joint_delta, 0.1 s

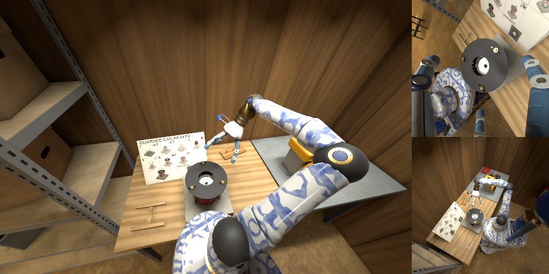R joints -77 -53 -87 101 -17 85 88, 371 -164 368, 4 58 -81, -5 -81 -58, 142, tips 0 -82 147, 71 41 147, -71 41 147. Torso joints 591. Base. Camera 13 110 842, 65 -36 -67, -49 -87 0

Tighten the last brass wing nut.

done
